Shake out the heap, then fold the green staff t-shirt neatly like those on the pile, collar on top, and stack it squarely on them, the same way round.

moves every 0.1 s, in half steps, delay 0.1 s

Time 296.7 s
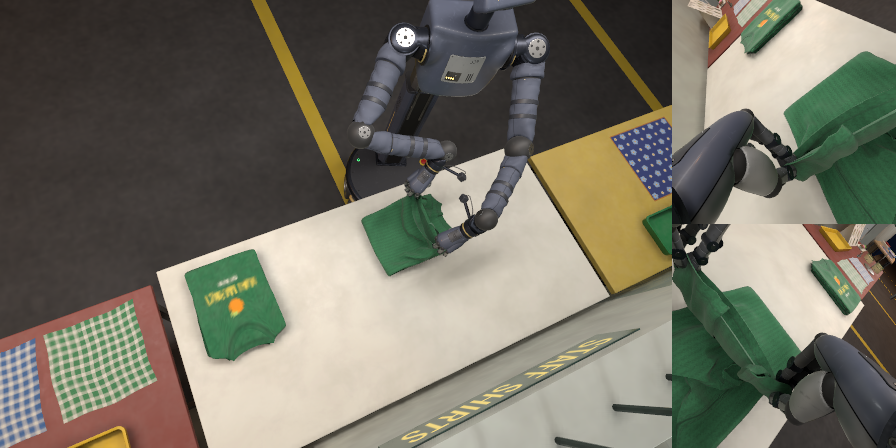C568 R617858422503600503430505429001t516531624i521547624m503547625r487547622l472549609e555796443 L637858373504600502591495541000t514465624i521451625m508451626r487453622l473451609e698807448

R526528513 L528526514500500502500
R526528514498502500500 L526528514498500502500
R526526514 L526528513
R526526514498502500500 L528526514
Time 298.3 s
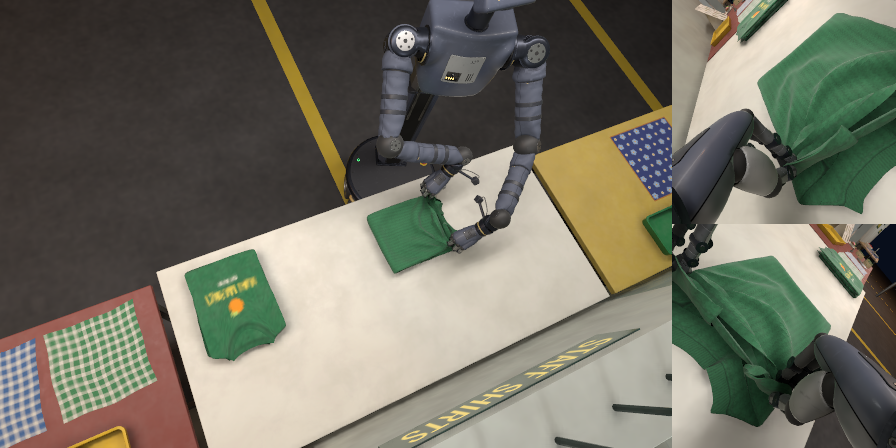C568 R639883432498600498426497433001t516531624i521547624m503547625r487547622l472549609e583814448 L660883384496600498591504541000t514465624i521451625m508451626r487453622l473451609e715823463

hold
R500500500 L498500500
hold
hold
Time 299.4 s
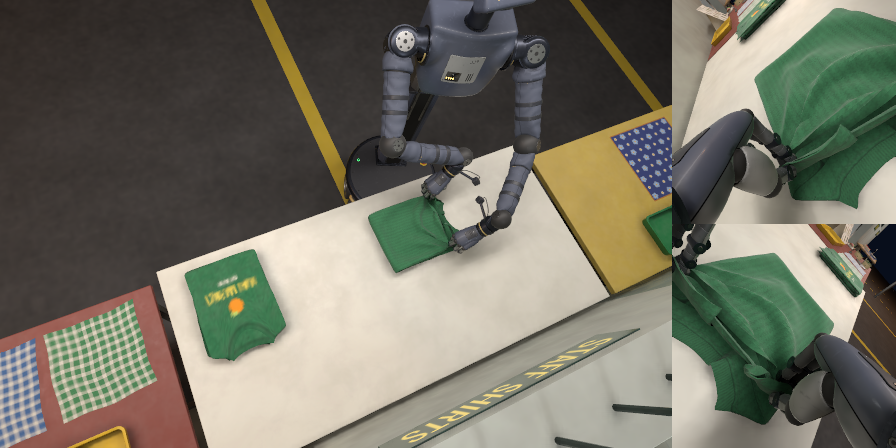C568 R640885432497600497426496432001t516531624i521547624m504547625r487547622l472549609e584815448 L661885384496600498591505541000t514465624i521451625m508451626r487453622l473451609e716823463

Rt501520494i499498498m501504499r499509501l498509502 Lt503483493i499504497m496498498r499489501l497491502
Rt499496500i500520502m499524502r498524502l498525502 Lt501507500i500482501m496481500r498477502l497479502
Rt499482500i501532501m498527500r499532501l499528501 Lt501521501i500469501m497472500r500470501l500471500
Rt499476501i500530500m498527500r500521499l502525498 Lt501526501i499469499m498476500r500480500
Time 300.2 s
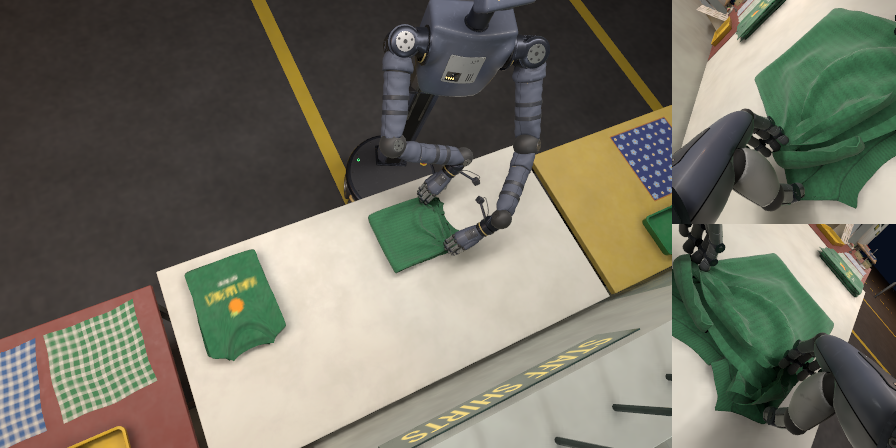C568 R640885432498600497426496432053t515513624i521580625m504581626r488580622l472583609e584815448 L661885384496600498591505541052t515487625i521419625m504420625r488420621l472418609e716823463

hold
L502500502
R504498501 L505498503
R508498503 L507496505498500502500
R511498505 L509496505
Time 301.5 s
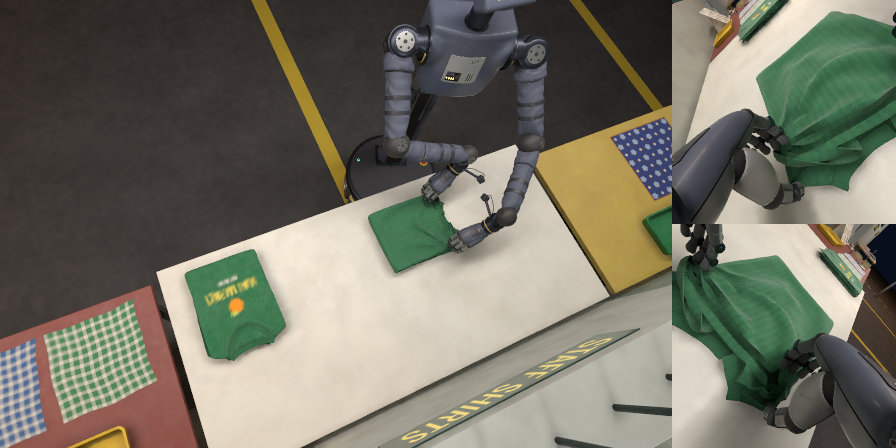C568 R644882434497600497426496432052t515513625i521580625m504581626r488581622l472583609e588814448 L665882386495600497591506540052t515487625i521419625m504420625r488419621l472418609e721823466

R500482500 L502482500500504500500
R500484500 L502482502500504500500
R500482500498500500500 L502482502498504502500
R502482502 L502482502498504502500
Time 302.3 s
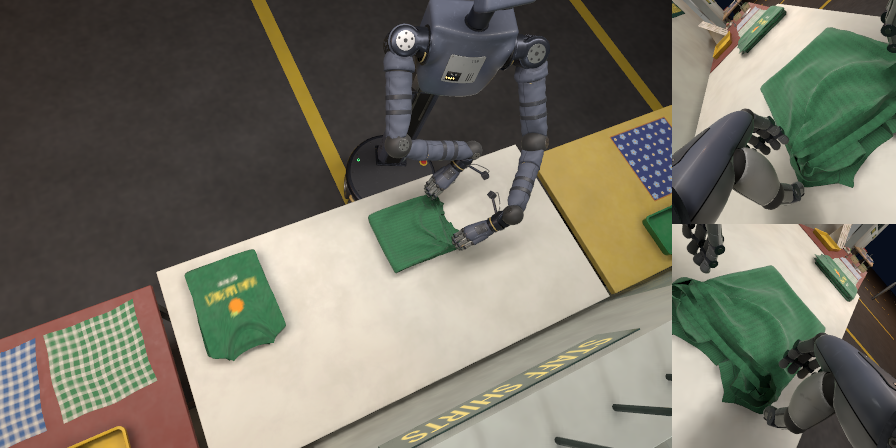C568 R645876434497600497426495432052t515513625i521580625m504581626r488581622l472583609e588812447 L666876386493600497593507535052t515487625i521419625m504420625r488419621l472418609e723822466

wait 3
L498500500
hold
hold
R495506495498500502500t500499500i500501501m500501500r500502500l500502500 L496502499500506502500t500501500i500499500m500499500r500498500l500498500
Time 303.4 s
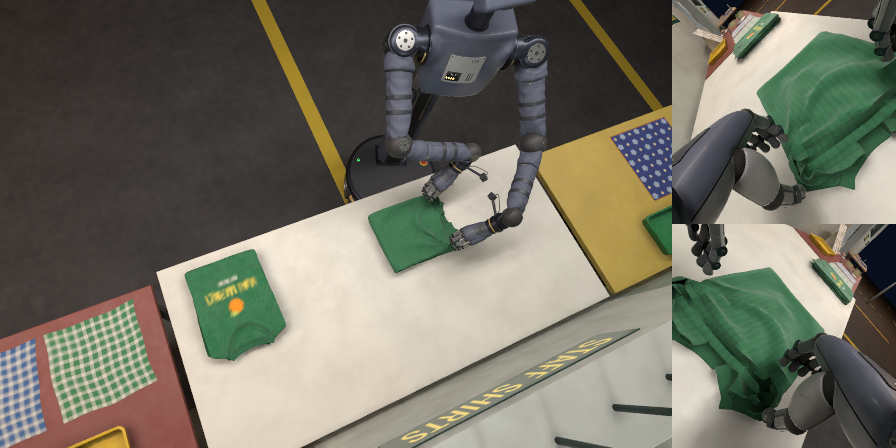C568 R643879433493600494427490433062t515508625i521586626m504586626r488586622l472589609e589813448 L664877386491600497596509528062t515492625i521414626m504414625r488414621l472410609e719821463

R498520500 L496516499500510502500
R500520500 L496520501
R498520498 L498526500
R498520500 L500532498
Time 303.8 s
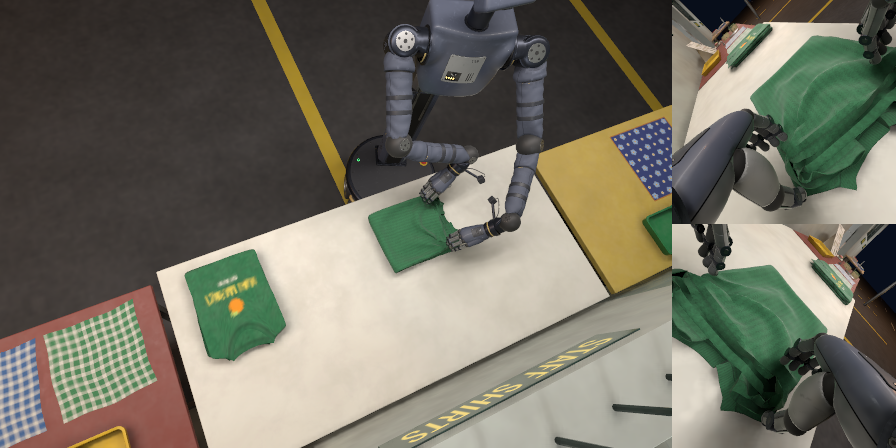C568 R643884432492599493427489433064t515508625i521587625m504587626r488586622l472589609e589815449 L663882386489599498597511523064t515493625i521414625m504414625r488413621l472411609e716821462

R498520500 L500532498
R500514500e504500499 L500520500
hold
hold
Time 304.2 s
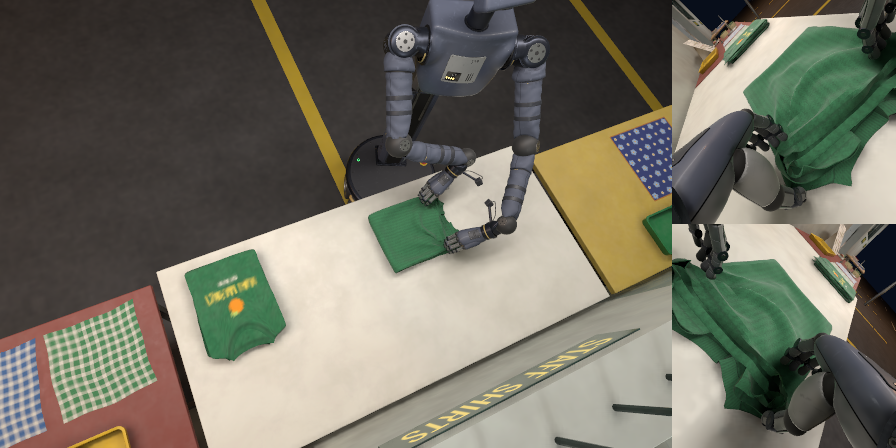C568 R642887432492599493427489433064t515508625i521587625m504587626r488586622l472589609e590815449 L663887385489599498597511523064t515493625i521413625m504414625r488413621l472411609e713822461

L500500500
hold
hold
hold
hold
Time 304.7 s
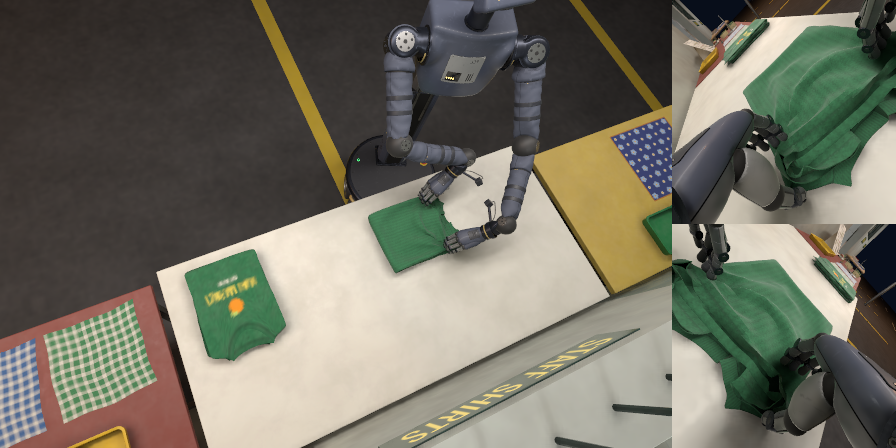C568 R642887432492599493427489433064t515508625i521587625m504587626r488586622l472589609e590815449 L663887385489599498597511523064t515493625i521413625m504414625r488413621l472411609e713822461

R498500500
hold
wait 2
R505502503t500503500i500497500m500497500r500498500l501497500 L502502502t500498500i500502500m500503500r500503500l500501500
R509504505t500508499i500496500m500498499r500495500l501494500 L506504503t500496500m500501500r500506500l500506500
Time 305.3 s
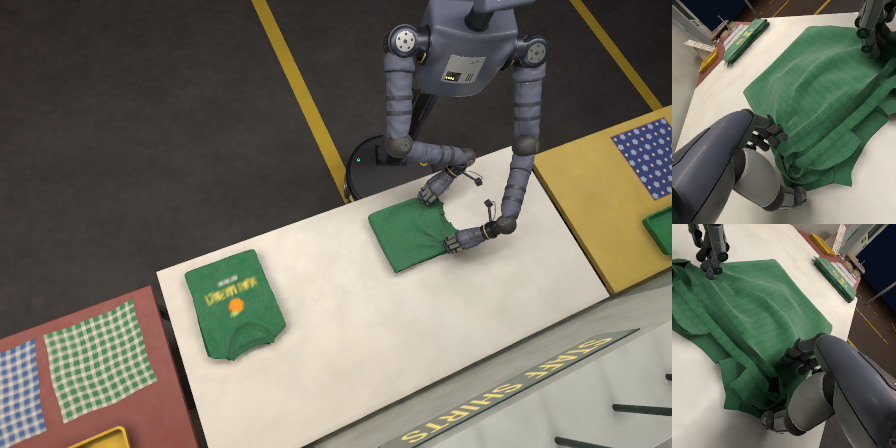C568 R643887432492599493427489433063t515508625i521586625m504586626r488586622l472588609e590816450 L663887385490599498597511523063t515492625i521414625m504414625r488414621l472411609e713822462

R509506505t501522498i500489500m500494499r500494500 L509506505t501485499i500508500m500504500
R507506505t502534493i499482498m500490498r500494500l500496500e504512512 L509506505t500497500i500502500m500501500l500504500
R509504505t502525495i499485498r500494500l500495500e502518514 L506506503t501486498i500509499m500506499r500504500l500504500
R507504505t501510498i500491499m500491500r500491500l500491500e502514512 L506506503t499506500i500498500m500501500r500498500l500498500
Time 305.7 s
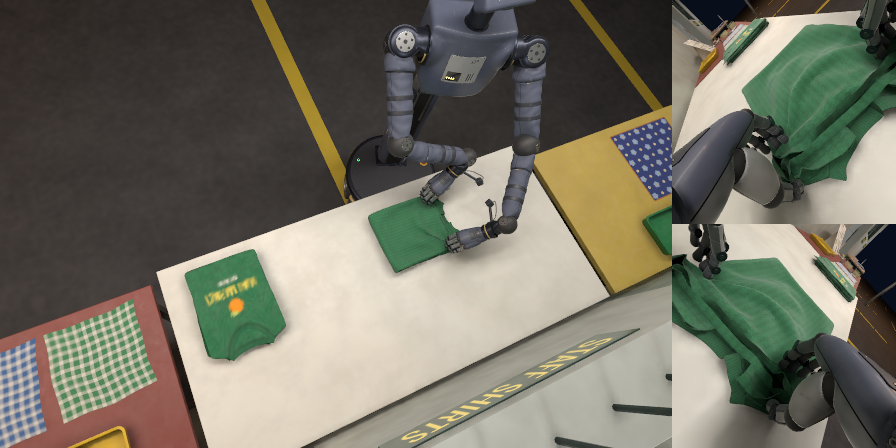C568 R644888434492599493427489433020t517538620i520569624m504577624r488579622l473581609e591818452 L665888386489599498597511523051t516484624i521419625m504417625r488420621l472417609e714822462

R505504503t499496502m500493500r500489500l500489500e501508508
Rt499492503m500495501r500491500l500491500 Lm500498500r500496500
Rt499493503i500500501r500493500l500494500 Li501497500
Rt499495502m500499501r500496500l500496500
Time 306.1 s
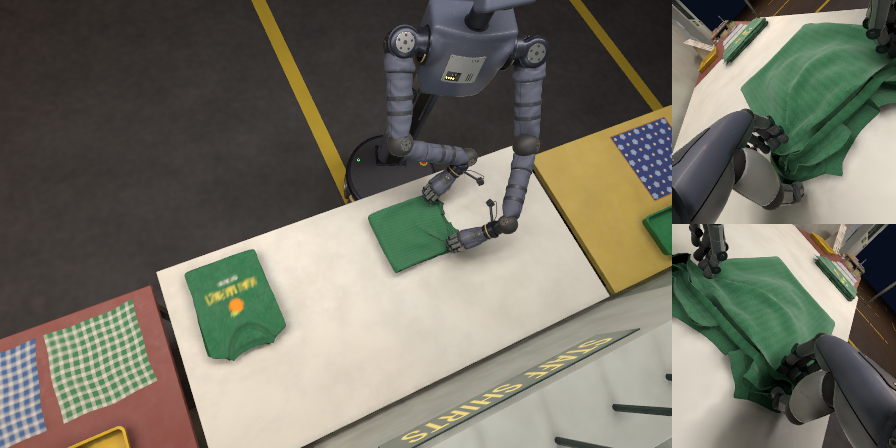C568 R645889434492599493427489433021t516533622i521567624m504570625r488568622l473570609e592819453 L665889386489599498597511523056t515489624i521417625m504417625r488417621l472415609e714822463

Rt499496502i500501501r500497500l500497500
R500502500m500498500r500497500l500497500 L500502500
R500504500i500499500l500497500 L500504500i500501500
R500506500m500498500r500497500 L498506500
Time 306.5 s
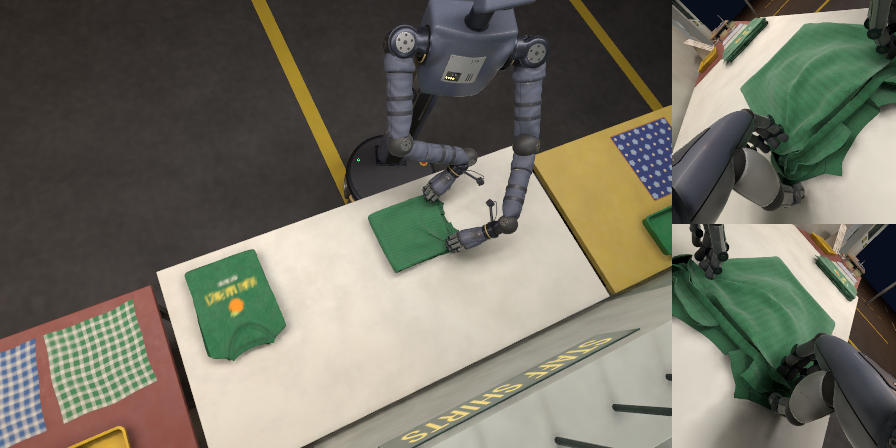C568 R645889434492599493427489433025t515529624i521568625m504569625r488565622l473566609e592819453 L665889386489599498597511523057t515489624i522416625m504417625r488417621l472415609e714822462

R498506500l500498500 L498506500i499502500
R498506500 L498506500
R500508500m500499500 L500506500
R500508500 L500504500m499499501
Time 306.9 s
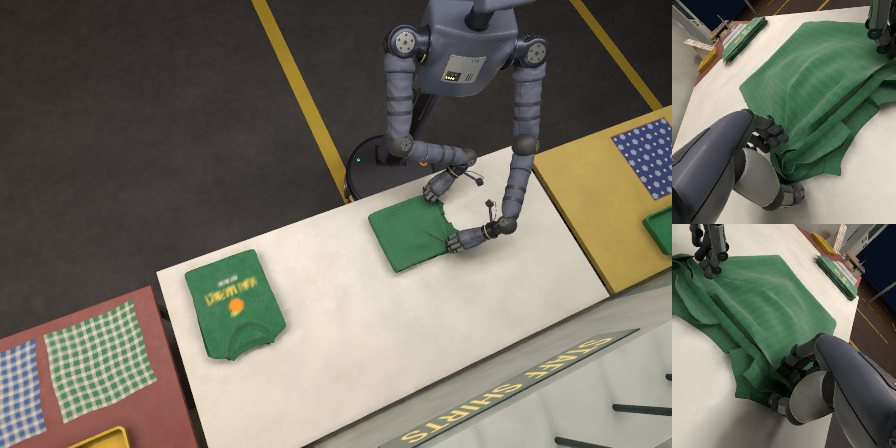C568 R645890434492599493427489433024t515528624i521567625m504568625r488563622l473564609e592820453 L665890386489599498597511523056t515489624i521417625m504418625r488417621l472415609e713822462

R500506500r500499500
R500506500 L500504500500500498500
R500506500 L500506498
hold
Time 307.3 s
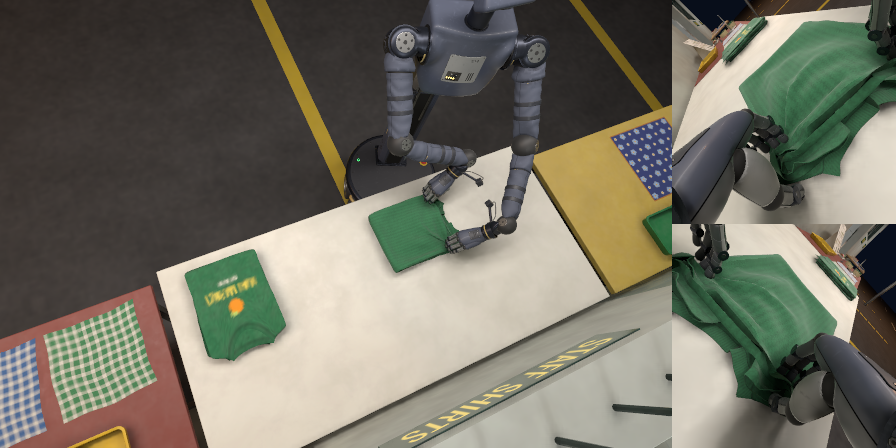C568 R645891434492599492427489433023t515528624i521567625m504567625r488562622l473564609e592820454 L665890386490599498597511523057t515489624i521417625m504417626r488417621l472415609e713822462

R500506500502500498500 L500506500
Lm500499500
hold
Lm501499500
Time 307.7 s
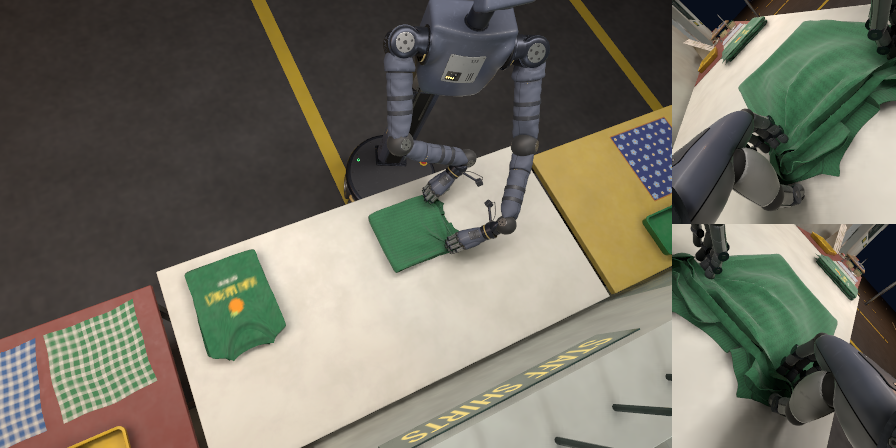C568 R645891434492599492427489433023t515528624i521567625m504567625r488562622l473564609e592820454 L665890386489599497597511523056t515489624i521417625m504417625r488417621l472415609e713822462

hold
Li501500500
hold
Lt500498500i500502500m500501500r500502500l500501500
R500508500t501509497i500495499m500497499 Lt500495500i500505500m500505500r500505500l500505500
Rt502521493i500489497m500494498
R500506500t504531487i499483495m501491498 Lt500495500i500505500m500505500r500505500l500504500
Rt503526488i499484495m501492498 Lt500496500i500505500m500505500r500505500l500504500
Rt502518492m501492498r500499500l500498500 Lt500496500i500505500m500505500r500505500l500504500
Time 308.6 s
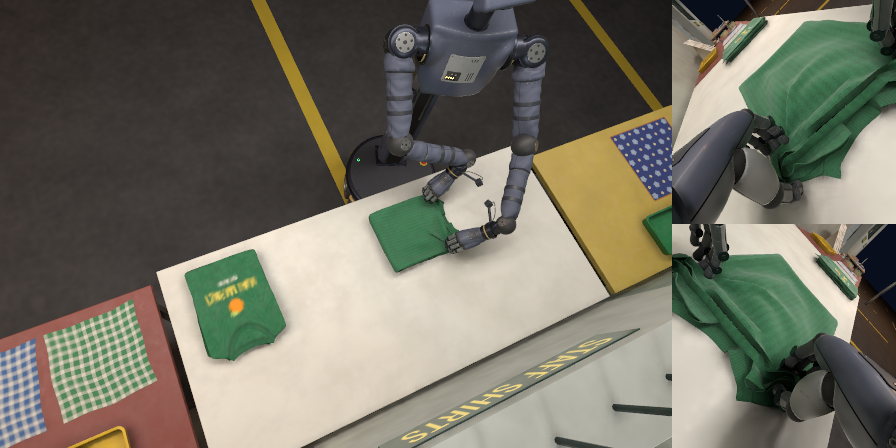C568 R645891434492599492427489433002t517545619i520561624m504563624r488561622l473564609e592820454 L665890386489599497597511523047t515483624i521421625m504422625r488423621l472420609e713822462

Rt502517492i500486496 Lt500496500i500505500m500505500r500505500l500504500
Rt502518491i500485495m500493498r499498500l500497500 L504508499t500496500i500505500m500505500r500505500l500504500
R500508500t502519491i500484495m500492498r499498500l500497500 Lt500496500i500505500m500505500r500505500l500504500
R500508500t502519490m500492498r500498500 L504508501t500496500i500505500m500506500r500504500l500505500
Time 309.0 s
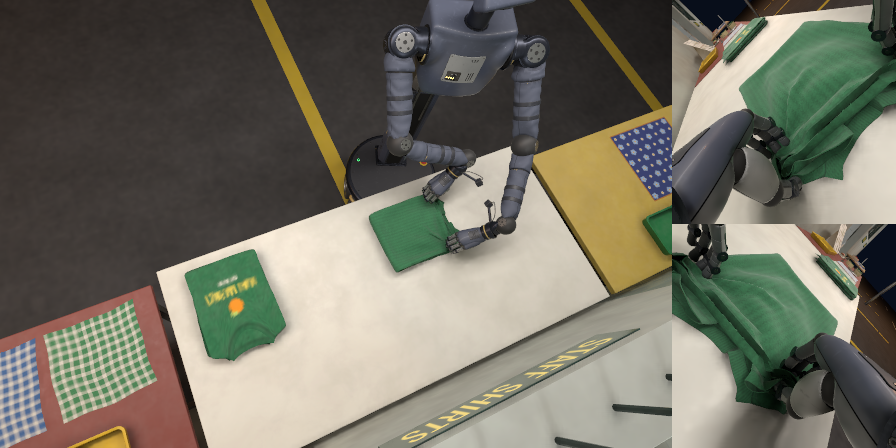C568 R645891434492599492427489433001t517545620i521561624m504561624r487559622l473561609e592820454 L664890386489599497597511523039t515479624i521424625m504426626r488429621l472426609e712822462

Ri499483494m500492498r500498500l500498500 Lt500496500i500505500m500506500r500505500l500505500
Rt502520489m500491497r500498500l500498500 Lt500496500i500505500m500506500r500504500l500505500
Lt500495500i500505500m500506499r500504500l500505500
R500506502t503521489i500482493 Lt500495500i500505500m500507499r500505500l500505500
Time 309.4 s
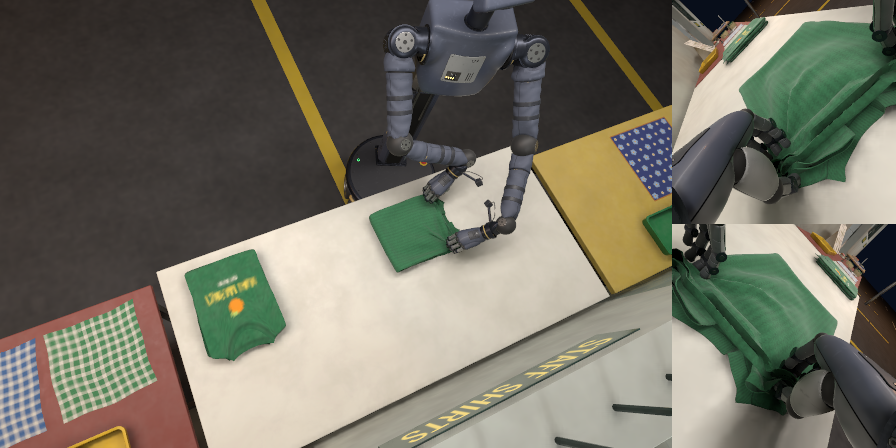C568 R645891433492599492427489433000t516545620i520560624m504560624r487557622l472559609e592820454 L664890386489599497597511523032t515475625i521427626m504430626r488434621l473431609e713822462

Rr500499500l500499500 Lt500495500i500506500m500507499l500505500
Lt500495500i500506500r500505500l500505500
R500508500 Lt500495500i500504500m500505500r500505500l500506500
Rr500499500 Lt500494500i500501500m500506500l500505500
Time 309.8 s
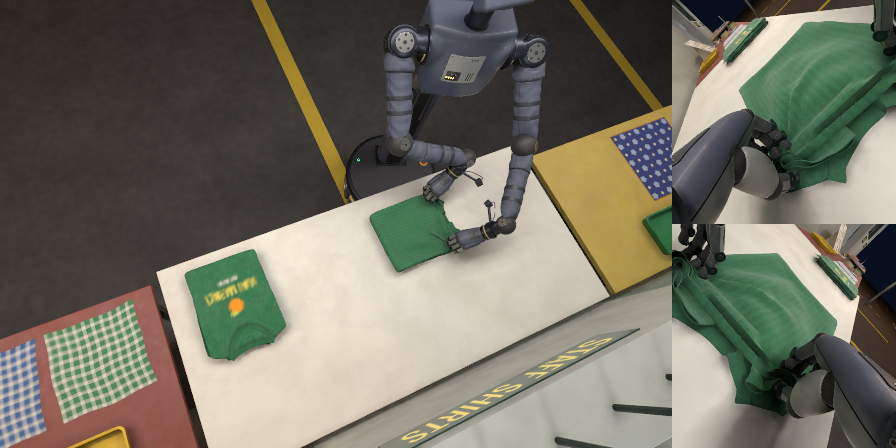C568 R645891434492599492427489433000t517545620i521560625m504560624r487556622l472558609e592820454 L664890386489599497597511523023t515471625i521429626m504436626r488439621l472437609e713822462

Lt500494499i500501499r500505500l500506500
L506510501t500493499m500507499r500505500l500506500
Lt500493499m500502498r500505500l500506500
Lm500501499r500505500l500506500
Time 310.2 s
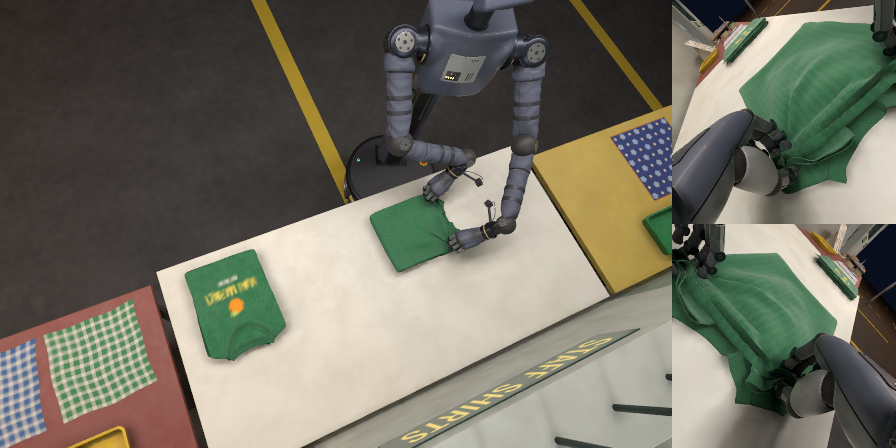C568 R645891434492599492427489433000t517545620i521560625m504559624r487556622l472557609e592820454 L664890386489599497597511523016t515466625i521429625m504438626r488445622l472444610e713822462

R502506502 L506508501t500495500i499500500r500505500l500506500
Lt500495500r500505500
Rm500492497 L504510501t500494500r500505500
R500508500 Lt500493499
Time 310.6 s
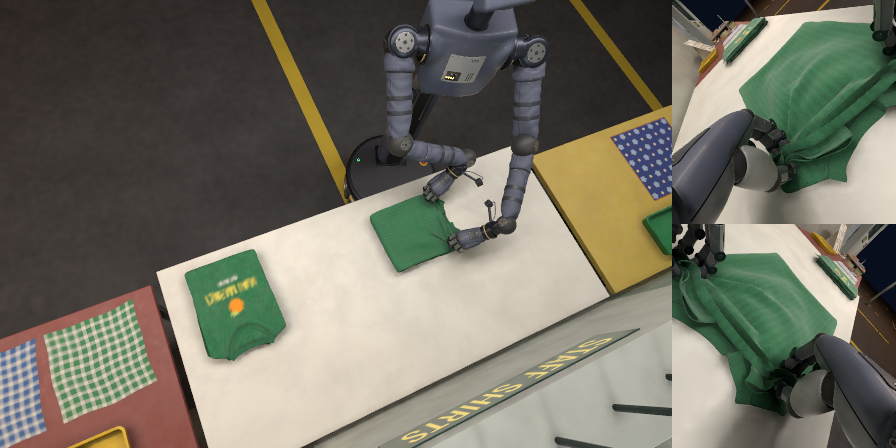C568 R645891434492599492427489433000t517545620i521561625m504560624r487556622l472557609e592820454 L665890386489599497597511523014t515462625i521428625m504437626r487450622l472451610e713822462

Lt500492499
L504508499i500501500
Rm501492497 Lt500490496i500504499m500504498r500487499l499492500
R500506500 Lt502477490i500512498m500508497l500486500
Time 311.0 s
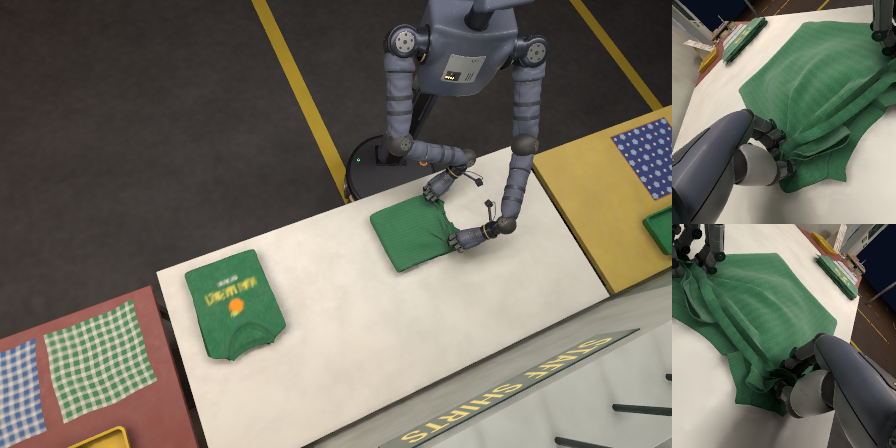C568 R645891434492599492427489433000t517545620i521561625m504559624r487556622l472557609e592820454 L665890386489599497597511523010t516458625i521428625m504437626r487451622l472450610e713822462

Lt504467482i499519495m500512495
Rt502521489 Lt504468482i499519495
hold
R500508500 L502508500
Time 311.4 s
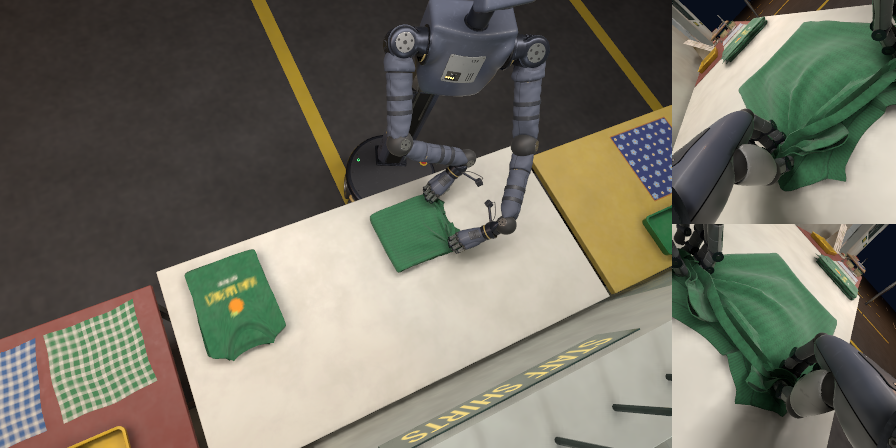C568 R645891434492599492427489433000t517546620i521561625m504559624r487556622l472557609e592820454 L665890386489599497597511523003t516453623i521433625m503437626r487440621l472437610e713822462

hold
hold
L502508500
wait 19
R500498500 L500500500
R498490500 L500490498
R498484498t502521489i499481493m500492497r500499500l500499500 L500486498
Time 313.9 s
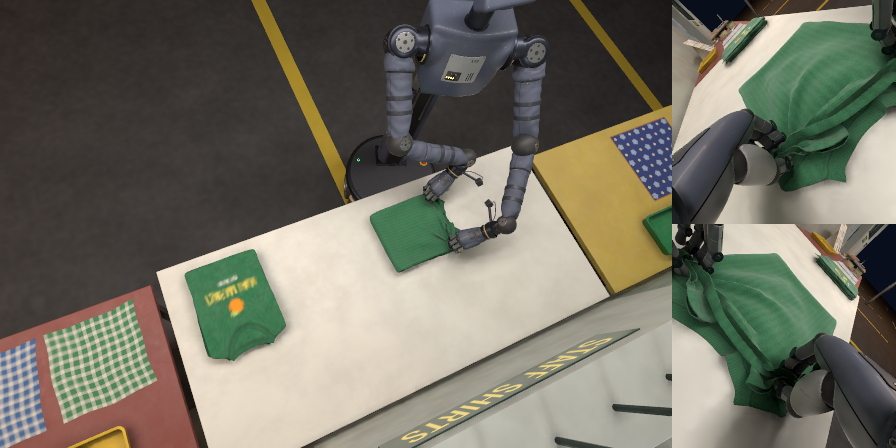C568 R645890434492599493427490433000t517546620i521561625m504559624r487555622l472557609e591820453 L665889386490599498597510523002t516453623i520433625m503437626r487440621l472437610e714822462

R498480498 L498482498
R496480499 L498480498
R496480501t503522489i500481493m501492497r500499500l500499500 L498480498
R496480499502502500500 L498482498
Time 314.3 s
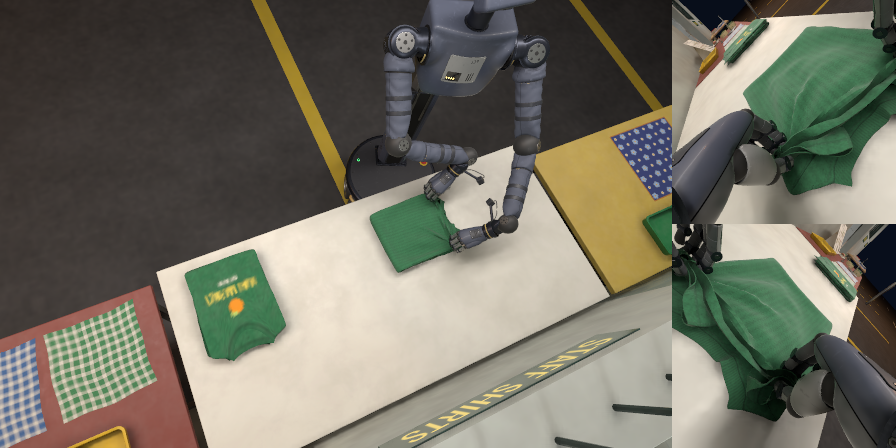C568 R644885434493599493427490433000t516545621i519560625m504558624r487555622l472556609e589818452 L664885386490599498597510523002t516452623i520433625m503437626r487440621l472437610e715822462

R498482498t503523488i500480492 L498482498
R500488500m500491496r500499500l500499500 L500488500500498500500
R500496500
hold
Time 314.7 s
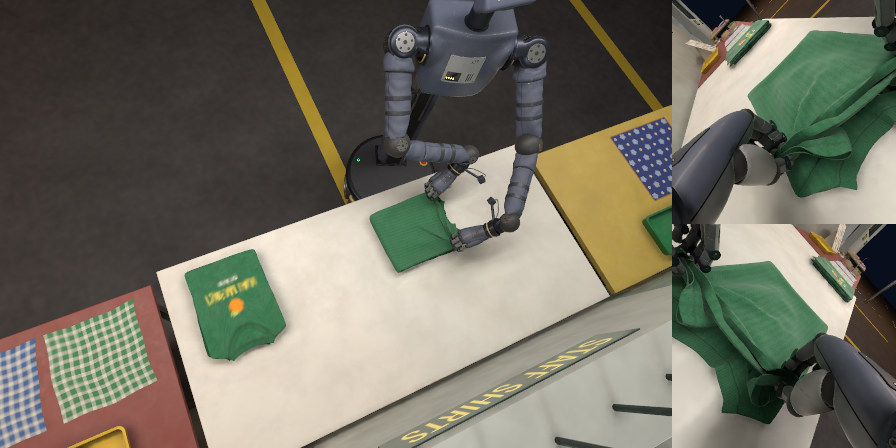C568 R644883433493600494426491433000t515546621i518560625m504558625r487553622l472555609e589818451 L664883386490599498597510524002t516452623i520433625m503437626r487440621l472437610e716822463

hold
hold
R502506502500498500500 L500506500500502498500
R503512504500494500500 L502512502
R503514504502492498500 L502514502502502498500
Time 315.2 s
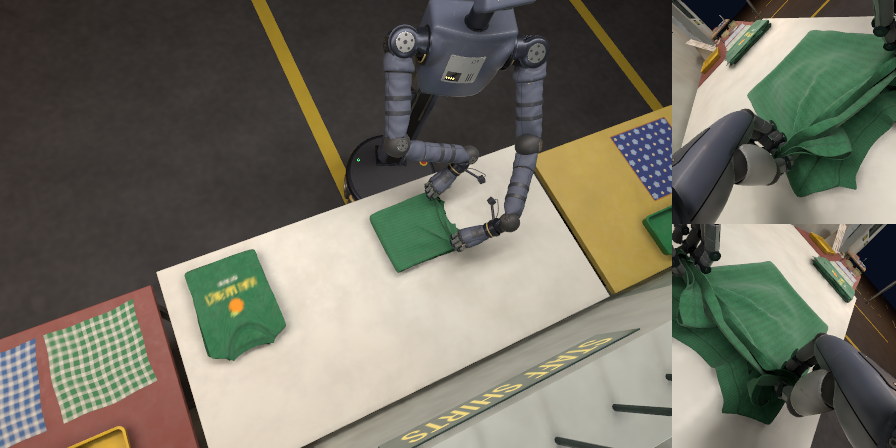C568 R644884434493600494428491432000t515546621i518560625m504558625r487553622l472555609e589818451 L665884386491600497597509523002t516452623i520433625m503437626r487440621l472437610e716822463

R504514501502494498500 L502514502502502498500
R504514501502494498500i502479492 L502514502501502496500
R502514502502494498500 L502514502
R500508502
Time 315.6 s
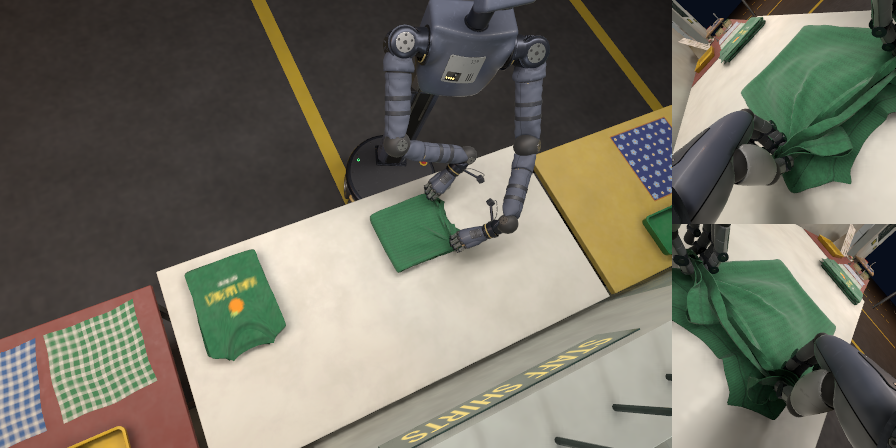C568 R645887434495600495431493428000t516545621i519560625m504558625r487553622l472555609e588819452 L665887386493600499597507521002t516452623i520433625m503437626r487440621l472437610e714821462

Rt503524487m501491496r500499500 L500502500
hold
Rl500499500
hold
R502500500500496500500t501517491i500484494m500495497r500504500l500503500e503494494 L502500502t503479488i500511497m501508497r500497501l500498500
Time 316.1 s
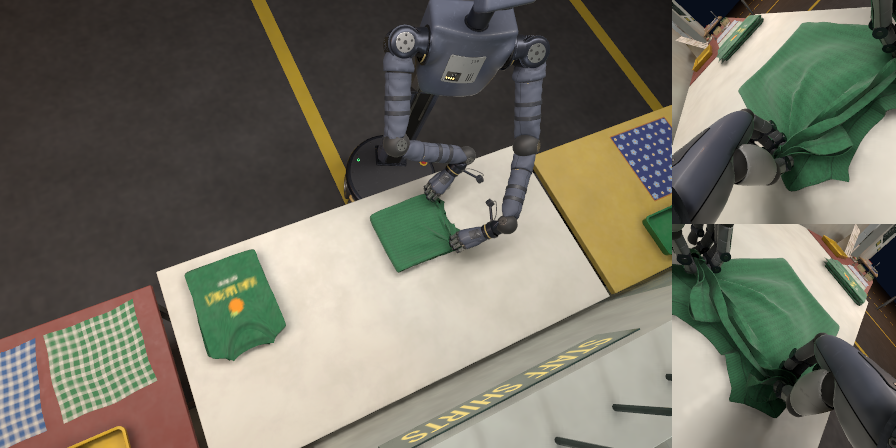C568 R645887434495600495431493428000t517545621i521560626m504558625r487553622l472554609e588819452 L665887386493600499597507522002t516452623i520433625m503437626r487440621l472437610e714821462

R504500499500492500500t499497500i500499498m500506500r500508500l499511501e501492494 L505500503t500502498i500501499m501498499r500491501l500491500
R504500501500492500500t498477503i500513500m500513500r500520501l500521500e499494496 L506500503500502498500t499525502i501492501m501488500r500486500l499486500
R503500504500492500500t498472503i500517500m500514500r501516500l500517500 L506500503t499528502i501490501m501486500r500490500l500486500
R503500504500492500500t499473503i500517501m500515501 Lt499532501i501489501m501486500r500491500
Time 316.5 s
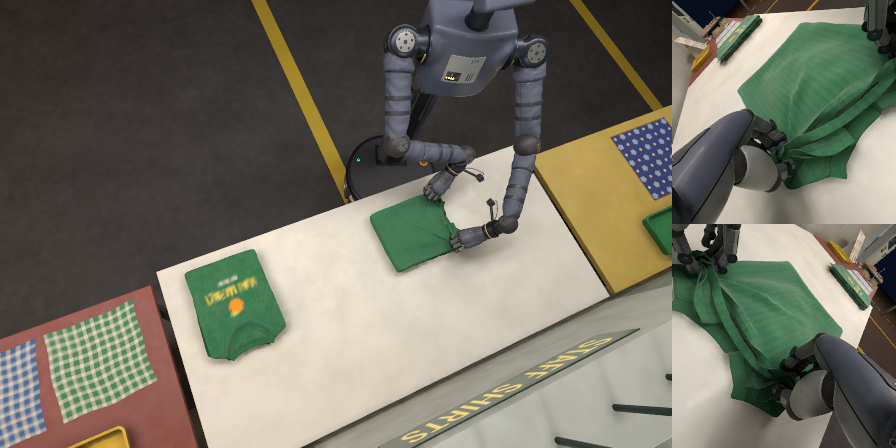C568 R646887434495600495436493423032t515524624i521573626m504570625r488570622l472574610e588817451 L666887387494600499598506521034t515475625i521426625m504426625r487427622l472423610e715822462

R503500504500492500500t500487501i500508500m500509501r500509499l501507499 L504500501t500515500i500495500m500495500r500495500
R503500504500492500500t500496500i500502500 L504498501t500505500i500499500
R502500502500492500500i500499500m500501500 L505500503t500498500
R504498501500492500500t500501500 L505500503
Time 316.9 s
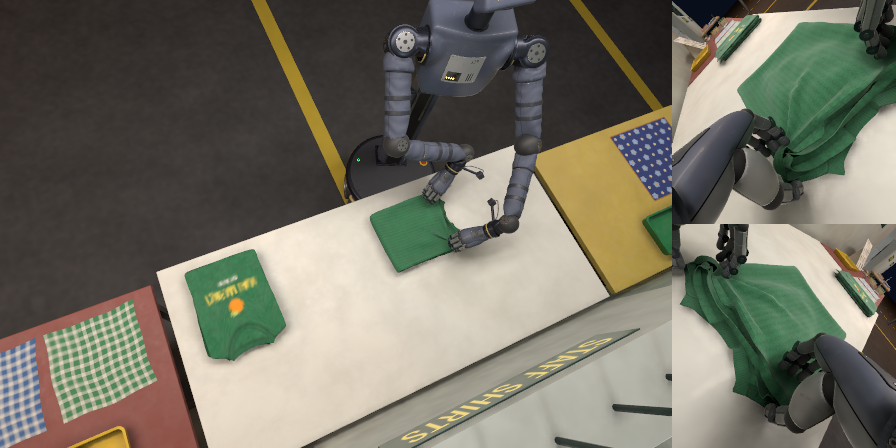C568 R646887435495600494440493420046t515516624i521577626m504577626r487577621l473579609e588817451 L667887387494600499598506521046t515484625i521423625m504423625r487423622l473421610e716822463

R504498501500492500500 L504500501500502502500
R503500504500490500500 L504498501
R503500504500490500500 L502498502
R502500502496494501500 L504502501498500502500
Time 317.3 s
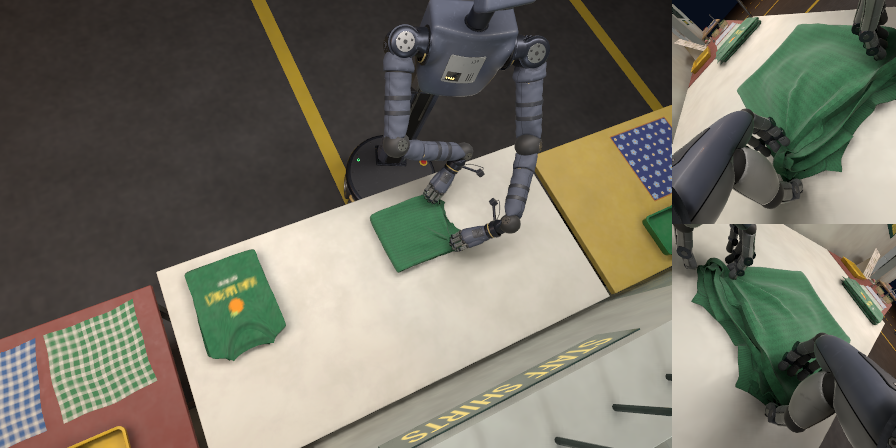C568 R647887435496600494447492416045t515517624i521577626m504577625r487578621l473579609e587816450 L668887388493600499598507520045t515483624i521423625m504423625r487423622l473421610e716822463

R502502502491498505500 L504502501497500508500
R503504504489500508500 L504504501496500513500
R503504504489500506500 L504504501496500515500
R500504502489500506500 L502504502498500512500
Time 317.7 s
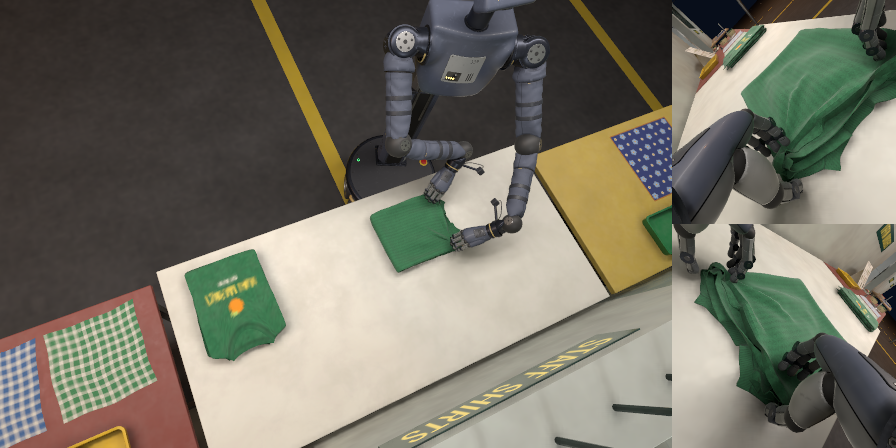C568 R647888436492599487448484416045t515517624i521577626m504577625r487578621l473579609e590817451 L669888388484599496597516519045t515483624i521423625m504423625r487423622l473421610e717823464

R498504502489500508500 L500504500498500512500
R500504502491500505500 L500504500497500510500
hold
hold
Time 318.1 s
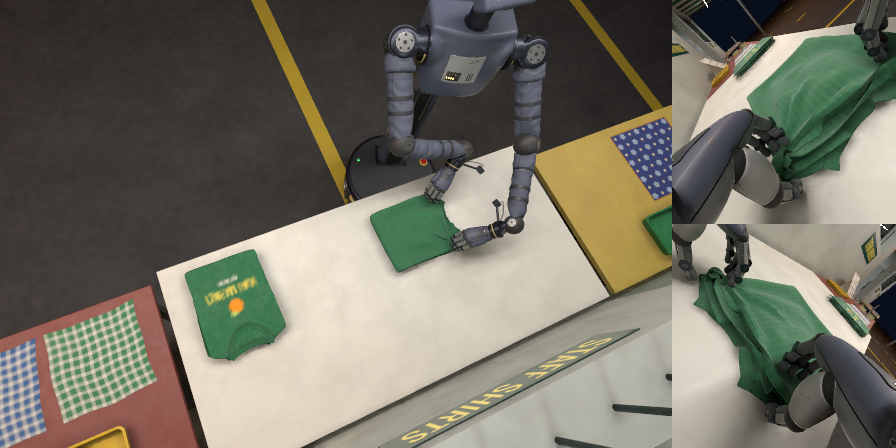C568 R647888436488597480448477418045t515517624i521577626m504577625r487578621l473579609e593818452 L669888388478597495595523519045t515483624i521423625m504423625r487423622l473421610e716824465

hold
hold
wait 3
R498504500 L500504500
R498508500 L498506500
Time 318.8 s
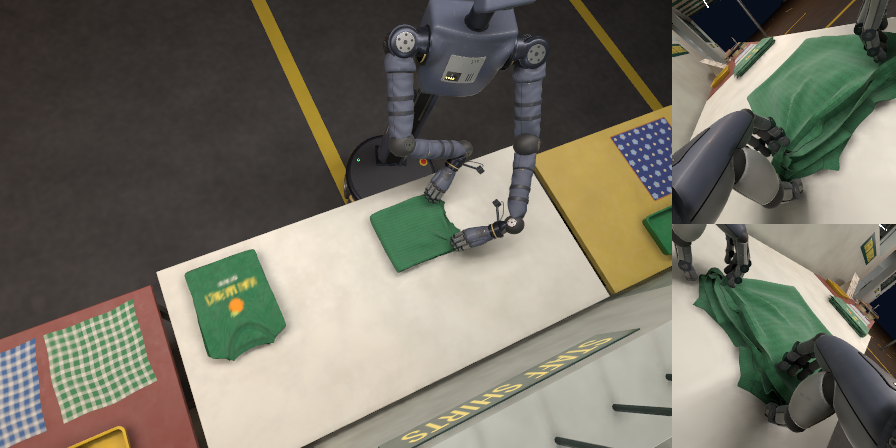C568 R647889436488597480448477418045t515517624i521577626m504577625r487578621l473579609e593819453 L669889388478597495595523519045t515483624i521423625m504423625r487423622l473421610e716824465

R498508498 L498506500
R500508498 L498506500
R500508498
R498510498 L500504498
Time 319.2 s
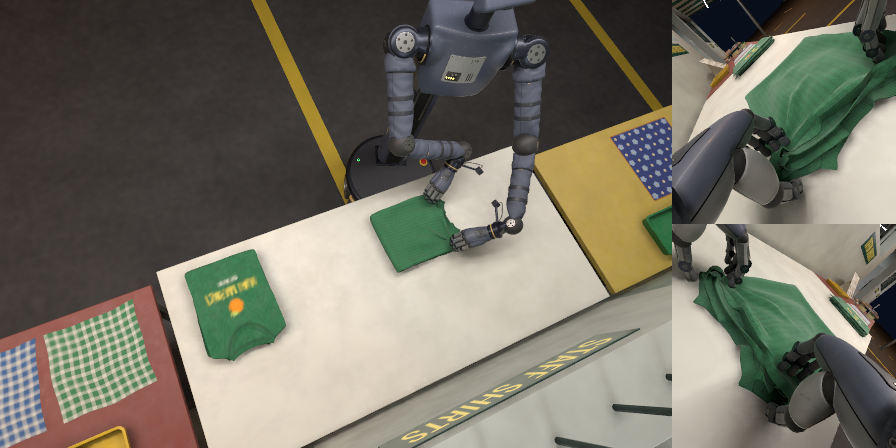C568 R647890435489597480448477417044t515518624i521577626m504577625r487578621l473579609e593819453 L668890388478597495595523519045t515483624i521423625m504423625r487423622l473421610e715824465

R498510498 L500506498
hold
R498508498 L498508498
Rt501498501 L498510498
hold
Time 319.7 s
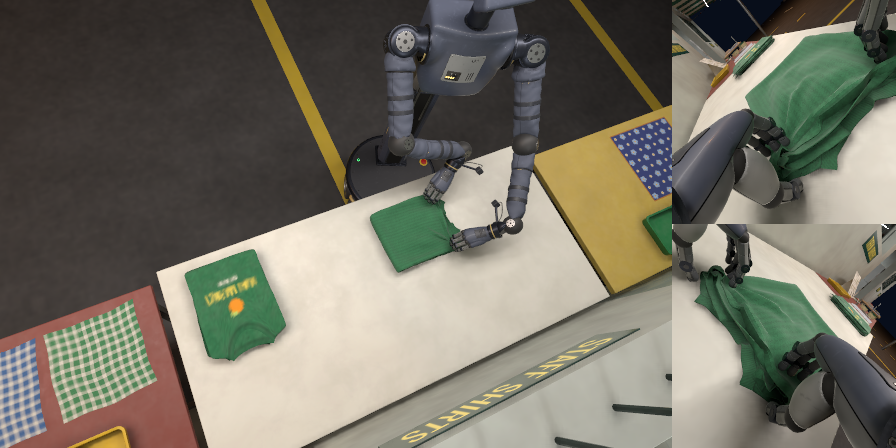C568 R647890436489597481448478417043t515519624i521577626m504577625r487578621l473579609e593819453 L668890387478597495595523519045t516483624i521423625m504423625r487423622l473421610e714824464

R497510496t501497501
Rt501496500
hold
Lt498500500
Rt501496501
Rt501502501i500494500m500495500r500495500l500494500 Lt499495500i500505500m500505500r500505500l500503500
R498510498498502502500t501503501
R498512498497502505500t500504500i500494500m500495500r500495500l500494500 L500510500501500504500i500505500m500505500r500505500l500503500
